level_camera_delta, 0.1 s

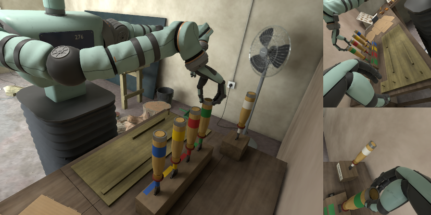R 156 243 498, 0 100 -1, 99 0 -16, 23, tips 13 20 105, 21 55 105, 5 55 104. L 170 273 849, 0 100 -1, 25 1 97, 34, tips 13 -16 104, 20 -63 105, 6 -62 105. Base. Camera 491, 2 48 88, 100 -5 0

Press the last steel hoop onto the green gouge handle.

R501513500500500501484t504535485i497483494m499482493 L501501500500500500501t500500500i500500500
